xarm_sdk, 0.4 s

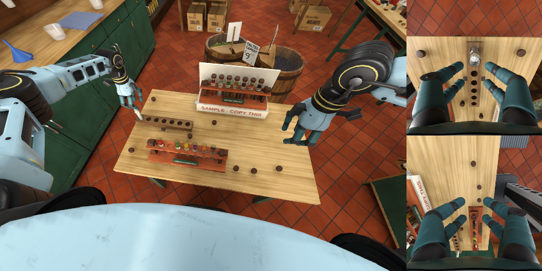R 384 -221 312, 0 0 -100, -100 2 0, 30, tips 19 -23 131, 19 23 131, -19 23 131, -19 -23 131. L 558 420 156, 0 0 -100, 100 0 0, 36, tips 19 26 131, 19 -26 131, -19 -27 131, -19 26 131. Base. Head 9 59. Camera 120 11 687, 50 8 -86, 16 -99 0
right.set_servo_cartesian([383.8, -220.5, 311.8, -180.0, -0.1, -90.9])
right.set_gripper_position(229)
right.move_thumb(18.5, -23.1, 130.9)
right.move_index(18.6, 23.2, 131.1)
right.move_middle(-18.6, 23.0, 131.2)
right.move_ring(-18.6, -22.8, 131.0)
left.set_servo_cartesian([557.9, 419.6, 156.3, -179.8, 0.1, 90.0])
left.set_gripper_position(271)
left.move_thumb(18.6, 25.8, 131.1)
left.move_index(18.6, -26.0, 131.3)
left.move_middle(-18.6, -26.6, 131.0)
left.move_ring(-18.6, 26.4, 131.2)
base.move(0.0, 0.0, 0.0)
head.move(9.1, 59.4)

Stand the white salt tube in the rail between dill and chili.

right.set_servo_cartesian([384.0, -220.5, 311.8, -180.0, -0.1, -90.9])
right.set_gripper_position(225)
right.move_thumb(18.5, -22.9, 130.9)
right.move_index(18.6, 23.6, 131.3)
right.move_middle(-18.6, 22.4, 130.4)
right.move_ring(-18.6, -22.4, 130.4)
left.set_servo_cartesian([558.5, 418.2, 125.8, -179.8, 0.1, 89.9])
left.set_gripper_position(274)
left.move_thumb(18.6, 25.7, 131.1)
left.move_index(18.6, -26.0, 131.2)
left.move_middle(-18.6, -26.7, 131.0)
left.move_ring(-18.6, 26.5, 131.1)
base.move(-0.1, 0.2, 0.0)
head.move(9.2, 59.4)
